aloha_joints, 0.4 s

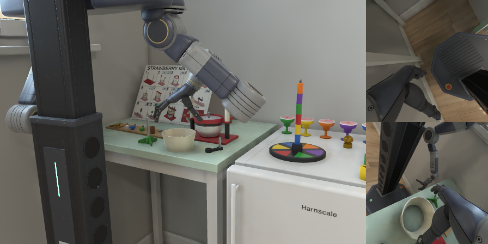R joints 85 50 -98 124 87 -94 -69, 245 -160 950, 1 0 -100, -38 93 -1, 96, tips 15 -31 112, 21 124 112, 4 125 113, -13 126 109, -29 121 88. L joints 5 -30 0 75 0 -50 1, 87 194 578, -67 -6 -74, -74 -6 67, 96, tips 15 12 123, 21 -106 124, 4 -106 125, -13 -107 122, -28 -104 102. Torso joints 635. Base. Camera -786 -679 1218, 88 43 -23, 43 -90 -3
[0.079, -0.526, -0.002, 1.312, 0.001, -0.872, 0.009, 1.00, 0.015, 0.012, 0.123, 0.021, -0.106, 0.124, 0.004, -0.106, 0.125, -0.013, -0.107, 0.122, -0.028, -0.104, 0.102, 1.480, 0.868, -1.710, 2.169, 1.521, -1.645, -1.205, 1.00, 0.015, -0.031, 0.112, 0.021, 0.124, 0.112, 0.004, 0.125, 0.113, -0.013, 0.126, 0.109, -0.029, 0.121, 0.088, 0.635, 0.000, 0.000, 0.000]

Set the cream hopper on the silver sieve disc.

[0.079, -0.526, -0.002, 1.312, 0.001, -0.872, 0.009, 1.00, 0.015, 0.012, 0.123, 0.021, -0.106, 0.124, 0.004, -0.106, 0.125, -0.013, -0.107, 0.122, -0.028, -0.104, 0.102, 1.504, 0.853, -1.758, 2.144, 1.488, -1.626, -1.244, 1.00, 0.015, -0.031, 0.111, 0.021, 0.124, 0.112, 0.004, 0.126, 0.113, -0.013, 0.126, 0.110, -0.029, 0.121, 0.089, 0.635, 0.000, 0.000, 0.000]
